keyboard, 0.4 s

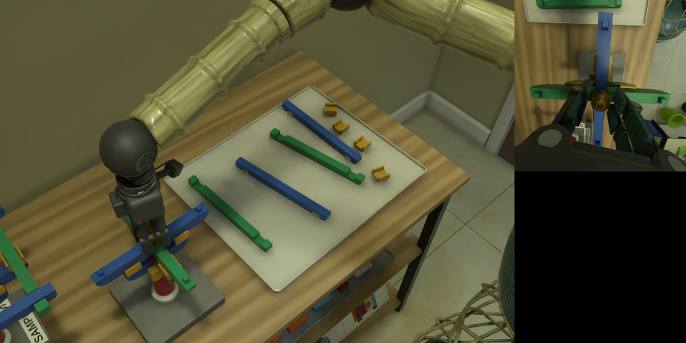R -197 890 582, 0 100 0, 44 0 -90, 37. Base. Camera 1147, 0 78 63, 100 0 0

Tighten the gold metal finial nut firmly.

> x24
